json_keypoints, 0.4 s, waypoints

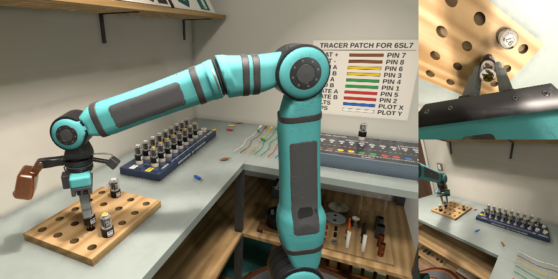R 630 85 81, 0 0 -100, -43 90 0, 27. Base. Camera 227 745 514, 11 -94 -33, -99 -11 -2
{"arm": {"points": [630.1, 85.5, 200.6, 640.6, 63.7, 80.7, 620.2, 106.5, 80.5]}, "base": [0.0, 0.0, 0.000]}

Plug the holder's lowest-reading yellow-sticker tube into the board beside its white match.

{"arm": {"points": [623.6, 55.9, 284.2, 628.6, 46.3, 164.3, 619.3, 65.3, 164.2]}, "base": [0.0, -0.8, 0.000]}
